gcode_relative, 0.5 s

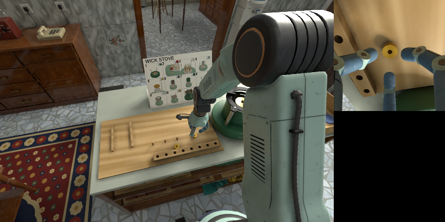R 420 -34 885, -1 0 -100, 75 -67 0, 38, tips 0 -27 146, 23 13 146, -23 13 146. Base. Head -12 50. Camera 47 194 1534, 63 -13 -77, -21 -98 0

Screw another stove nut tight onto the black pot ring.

G91 G1 X1.6 Y-3.4 Z-35.3 A0.2 B-0.5 C0.4 S29.9
M100 (thumb) 0.0 3.1 -1.0
M100 (index) -3.8 -2.4 -0.7
M100 (middle) 4.0 -2.0 -0.8
